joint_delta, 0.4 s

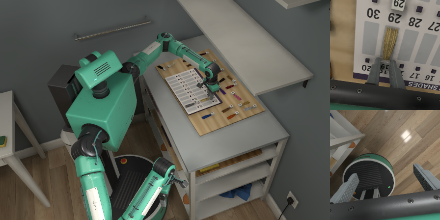R joints 47 51 -41 132 77 -116 67, 425 -253 104, 1 -1 -100, -1 -100 1, 110. L joints 61 78 -69 109 82 -85 -110, 492 471 36, -1 0 -100, -64 77 0, 17. Torso joints 545. Base. Camera 689 -875 1389, -24 64 -73, 96 28 -7

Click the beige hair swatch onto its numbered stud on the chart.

R499500499499499501500500 L501500502500503498500515 B500500500
